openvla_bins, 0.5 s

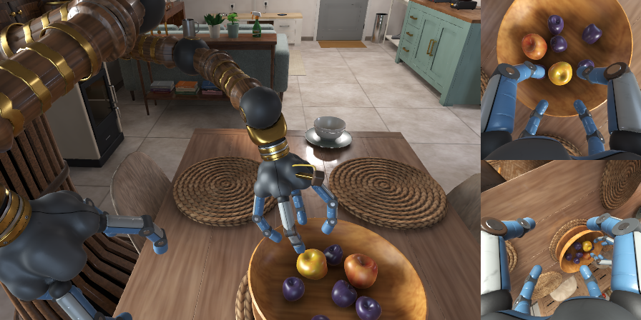R -190 167 492, 34 54 77, 87 -50 -3, 131, tips 0 -75 178, 75 0 179, 0 75 179, -75 0 178. L 131 154 707, 33 91 27, -22 35 -91, 87, tips 0 54 179, 54 0 179, 0 -53 179, -53 0 179. Camera 1484, -2 -84 -54

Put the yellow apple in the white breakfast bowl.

128 128 128 128 128 128 171 128 128 128 128 128 128 128 128 128 128 128 128 130 136 129 126 128 127 114 128 128 128 128 128 128 128 128 128 128 128 128
